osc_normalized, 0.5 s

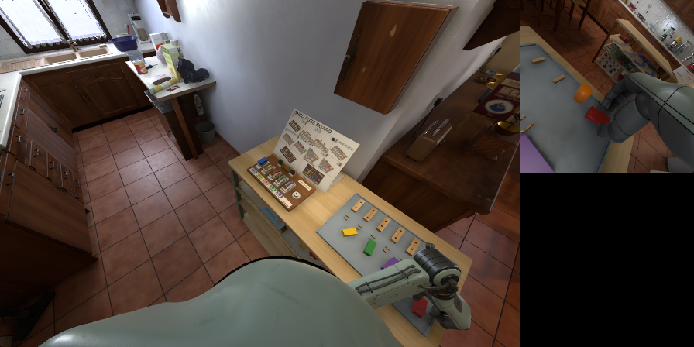R 323 -494 882, 0 0 -100, -38 -93 0, 40, tips 20 27 148, 31 85 150, 9 85 150, -14 49 80. Base. Camera 103 24 1614, 62 21 -76, 32 -95 0

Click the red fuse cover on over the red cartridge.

[-0.007, -0.008, -0.010, 0.001, 0.000, -0.010, 0.31, 0.000, 0.000, 0.000, 0.000, 0.000, 0.000, 0.000, 0.000, 0.000, 0.000, 0.000, 0.000, 0.000, 0.000, 0.000]
